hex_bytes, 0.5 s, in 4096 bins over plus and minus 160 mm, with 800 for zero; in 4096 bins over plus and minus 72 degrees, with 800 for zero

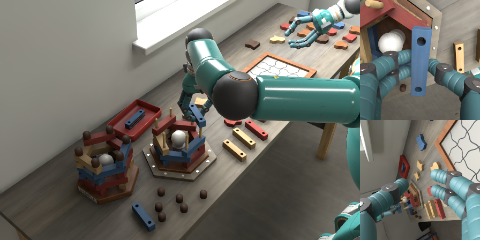R 385 726 1297, -86 51 -8, 51 86 5, 28, tips 0 -23 146, 12 22 147, -12 22 147. L 45 771 937, -1 100 -1, 93 1 36, 14, tips 0 16 144, 12 -15 146, -12 -15 146. Base. Camera 924, 0 65 76, 100 0 0

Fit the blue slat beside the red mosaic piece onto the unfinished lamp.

800800800800800800C798008008008008008008008008008017FFA3F80D803800FF6800800800800800800800800800800800800
